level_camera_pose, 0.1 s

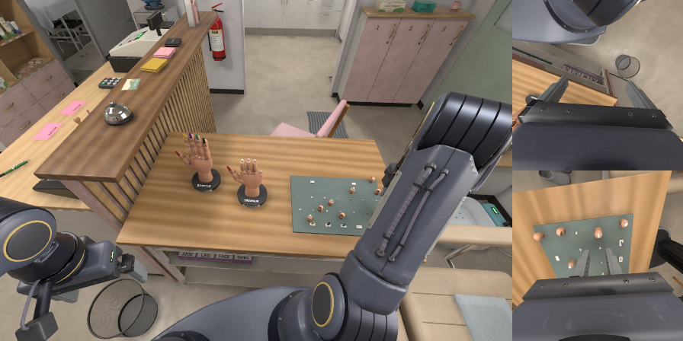R 443 632 416, -1 100 0, -9 0 -100, 29. L -274 446 103, 0 100 0, -96 0 -27, 110. Camera 738, 0 76 65, 100 0 0
R611658354499600500491500400029 L431611276500600500404500473110

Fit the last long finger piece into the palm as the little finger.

R616663353500600500491500400029
